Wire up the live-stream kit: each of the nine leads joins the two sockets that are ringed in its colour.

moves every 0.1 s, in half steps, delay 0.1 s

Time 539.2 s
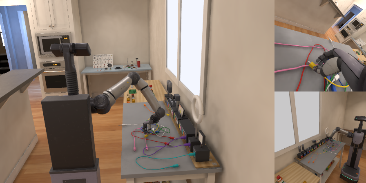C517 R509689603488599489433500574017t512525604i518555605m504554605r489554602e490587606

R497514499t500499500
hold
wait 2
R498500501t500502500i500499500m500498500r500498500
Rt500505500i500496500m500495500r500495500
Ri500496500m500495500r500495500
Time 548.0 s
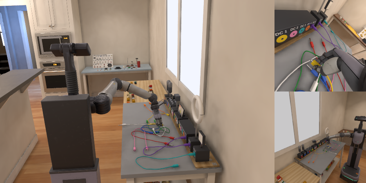C517 R536678618519597514505513401008t514529604i517551605m504549605r490543602e457602633

R569512503501490486500
R583516502500488484500
R590516502501488483500
R590516502501488483500
R578510502502490485500
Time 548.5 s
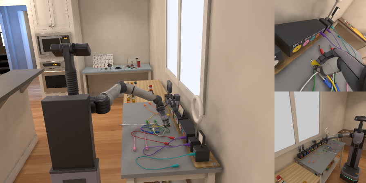C517 R553681619528595516514512402008t514529604i517551605m504549605r490543602e467610630

R561506501
R542502500501496495500
R528500500
hold
hold
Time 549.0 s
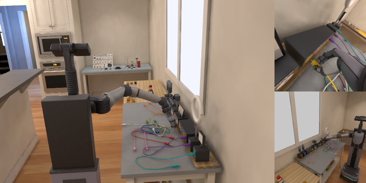C517 R563682619531593517517512402008t514529604i517551605m504549605r490543602e473614628

R500496500
hold
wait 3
R499498498499502498500
R503498498
R507498500
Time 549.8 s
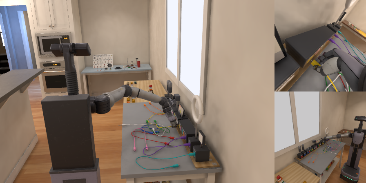C517 R564682620532593517517512402008t514529604i517551605m504549605r490543602e473614627

R512498500500502500500
R513498502
R514498503
R516498504
R517498506
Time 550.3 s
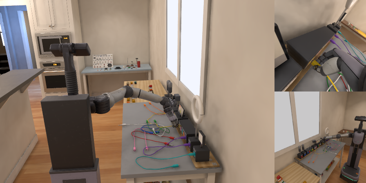C517 R565682620532593516516512402008t513530604i517551605m504549605r490543602e476615626

R520498507
R523500507
R524500509
R525500511
R526498512
